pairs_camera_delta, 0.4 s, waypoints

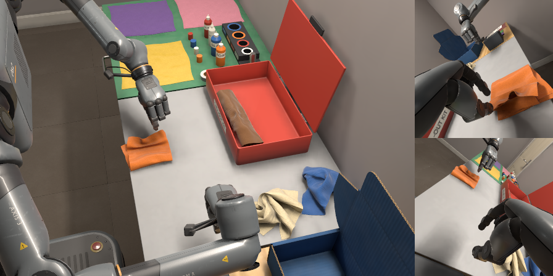R 19 186 1021, -1 63 77, -15 -77 62, 20, tips 17 21 124, 26 71 125, 6 44 75, -13 41 66. L -153 -45 1304, 16 86 49, -49 -36 79, 5, tips 17 -32 124, 25 -62 125, 6 -44 75, -13 -40 67. Base. Camera 971, 1 -69 -72

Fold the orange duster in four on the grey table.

R: position x=+0 y=-1 z=+0 grip=+1 thumb thumb_x=+0 thumb_y=+0 thumb_z=+0 index index_x=+0 index_y=+0 index_z=+0 middle middle_x=+0 middle_y=-1 middle_z=-1 ring ring_x=+0 ring_y=+0 ring_z=+1 | L: position x=-11 y=+29 z=-33 rotation rx=+8.2 ry=-4.6 rz=+3.2 grip=+1 thumb thumb_x=+0 thumb_y=+0 thumb_z=+0 index index_x=+0 index_y=+0 index_z=+0 middle middle_x=+0 middle_y=+0 middle_z=-1 ring ring_x=+0 ring_y=+0 ring_z=+0 | base forward=+0 left=+0 turn_left=+0.0
